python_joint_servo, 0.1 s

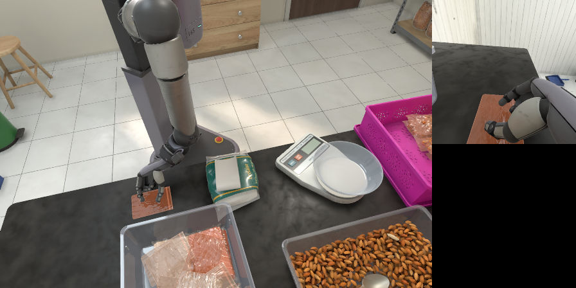R joints 123 30 -17 117 75 56 58, 289 -485 772, 33 -63 -71, -88 -47 0, 18, tips 13 18 104, 13 61 106, 5 37 62, -9 34 55. Torso joints 702. Camera 676 -667 1418, -40 51 -76, 84 54 -7
arm.servo_j([2.139, 0.517, -0.301, 2.050, 1.315, 0.978, 1.020])
arm.gripper.move(0.018)
arm.move_thumb(0.013, 0.018, 0.104)
arm.move_index(0.013, 0.061, 0.106)
arm.move_middle(0.005, 0.037, 0.062)
arm.move_ring(-0.009, 0.034, 0.055)
torso.move(0.702)

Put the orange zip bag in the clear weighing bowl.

arm.servo_j([2.098, 0.526, -0.283, 2.021, 1.309, 0.976, 1.031])
arm.move_thumb(0.013, 0.017, 0.104)
arm.move_ring(-0.009, 0.034, 0.056)
